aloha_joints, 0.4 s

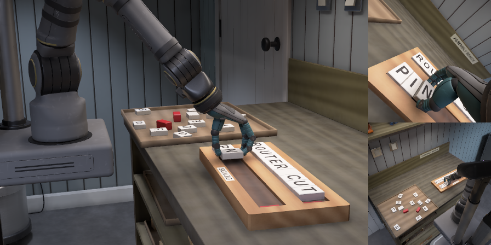R joints 73 21 38 125 48 12 -83, 426 -192 49, 0 0 -100, 100 -4 0, 42, tips 12 11 104, 17 65 106, 3 66 105. Torso joints 518. Base. Camera 99 -1239 369, 20 95 -23, 98 -21 -3
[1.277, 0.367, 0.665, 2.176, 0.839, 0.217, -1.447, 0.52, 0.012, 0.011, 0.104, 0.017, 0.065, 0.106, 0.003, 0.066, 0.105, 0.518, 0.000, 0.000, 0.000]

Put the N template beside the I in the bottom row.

[1.303, 0.399, 0.695, 2.181, 0.858, 0.187, -1.485, 0.35, 0.012, 0.012, 0.104, 0.017, 0.064, 0.106, 0.003, 0.065, 0.105, 0.518, 0.000, 0.000, 0.000]
